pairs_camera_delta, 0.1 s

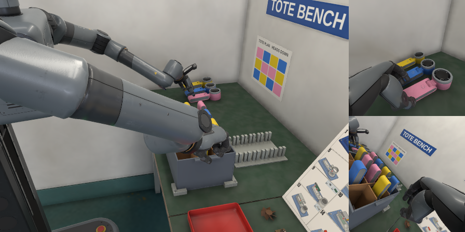R 103 103 697, 28 70 66, 73 -60 33, 18, tips 17 29 123, 25 64 124, 6 64 124, -13 41 66. L 89 -129 1348, 49 72 50, 13 50 -85, 44, tips 17 -16 124, 26 -77 125, 6 -77 124, -13 -40 66. Base. Camera 1403, -1 -87 -50

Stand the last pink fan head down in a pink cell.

R: position x=+0 y=+0 z=+0 grip=-1 thumb thumb_x=+0 thumb_y=+0 thumb_z=+0 index index_x=+0 index_y=+0 index_z=+0 middle middle_x=+0 middle_y=+0 middle_z=+0 ring ring_x=+0 ring_y=+0 ring_z=-1 | L: position x=+1 y=+3 z=+5 rotation rx=-0.4 ry=-0.7 rz=-2.1 grip=+1 thumb thumb_x=+0 thumb_y=+0 thumb_z=+0 index index_x=+0 index_y=+0 index_z=+0 middle middle_x=+0 middle_y=+0 middle_z=+0 ring ring_x=+0 ring_y=-1 ring_z=-1 | base forward=+0 left=+0 turn_left=+0.0
